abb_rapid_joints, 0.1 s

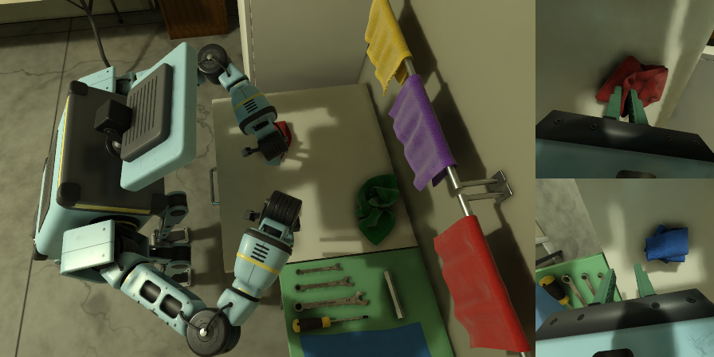R joints 139 48 -86 102 -79 102 -120, 524 -250 221, 0 -1 -100, 8 100 -1, 33. L joints 143 6 -108 81 94 -103 59, 561 81 154, 10 48 -87, 18 85 49, 14. Torso joints 252. Base. Camera 445 -549 1212, 6 44 -90, 99 -16 -1
T_ROB_R: MoveAbsJ [138.6,47.6,-85.5,101.7,-79.3,102.0,-120.0], vmax, fine, tool0;
T_ROB_R: g_MoveTo 32.9;
T_ROB_L: MoveAbsJ [142.6,5.9,-107.5,81.3,93.7,-102.6,58.6], vmax, fine, tool0;
T_ROB_L: g_MoveTo 13.6;
Set_torso [251.9];
Set_base [0.0,0.0,0.0];

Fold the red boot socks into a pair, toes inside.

T_ROB_L: MoveAbsJ [142.5,5.0,-107.2,80.8,93.9,-102.8,58.9], vmax, fine, tool0;
T_ROB_L: g_MoveTo 24.6;
